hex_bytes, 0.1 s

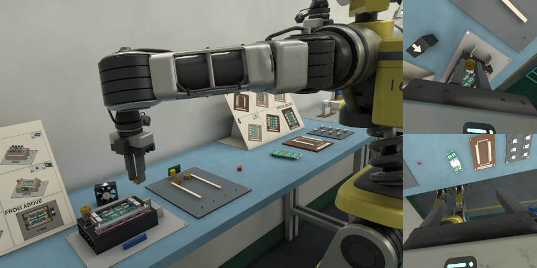R 393 66 1056, 0 100 0, 75 0 66, 110. L -195 321 729, 0 100 -1, 86 0 -52, 23. Base. Camera 428, -2 28 96, 100 7 0

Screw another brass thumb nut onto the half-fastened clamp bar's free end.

8008008008008008000007C07BC8357F38045B6E65800800800
